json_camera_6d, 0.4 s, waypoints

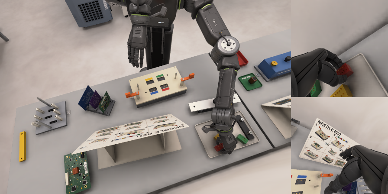R -11 -165 596, 7 46 89, -22 87 -44, 81, tips 13 -10 103, 18 89 104, 3 90 105, -11 90 102, -24 88 86. L 358 236 713, 7 46 88, -48 -76 44, 19, tips 13 -23 104, 20 -55 105, 5 -55 105, -8 -34 51, -18 -34 46. Base. Camera 794, -7 -46 -89
{"right": {"position": [-0.011, -0.165, 0.596], "rotation": [0.974, 0.164, -0.157, -0.217, 0.874, -0.435], "gripper": 0.081, "thumb": [0.013, -0.010, 0.103], "index": [0.018, 0.089, 0.104], "middle": [0.003, 0.090, 0.105], "ring": [-0.011, 0.090, 0.102], "little": [-0.024, 0.088, 0.086]}, "left": {"position": [0.358, 0.236, 0.713], "rotation": [-0.873, 0.457, -0.171, -0.483, -0.760, 0.436], "gripper": 0.019, "thumb": [0.013, -0.023, 0.104], "index": [0.020, -0.055, 0.105], "middle": [0.005, -0.055, 0.105], "ring": [-0.008, -0.034, 0.051], "little": [-0.018, -0.034, 0.046]}, "base": [0.000, 0.000, 0.000]}

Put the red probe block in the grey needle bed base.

{"right": {"position": [-0.011, -0.165, 0.596], "rotation": [0.974, 0.164, -0.158, -0.217, 0.873, -0.436], "gripper": 0.081, "thumb": [0.013, -0.010, 0.103], "index": [0.018, 0.089, 0.104], "middle": [0.003, 0.090, 0.105], "ring": [-0.011, 0.090, 0.102], "little": [-0.024, 0.088, 0.086]}, "left": {"position": [0.337, 0.198, 0.690], "rotation": [-0.875, 0.454, -0.170, -0.480, -0.761, 0.436], "gripper": 0.004, "thumb": [0.014, -0.039, 0.100], "index": [0.019, -0.048, 0.103], "middle": [0.005, -0.048, 0.102], "ring": [-0.008, -0.034, 0.050], "little": [-0.018, -0.034, 0.044]}, "base": [0.000, 0.000, 0.000]}
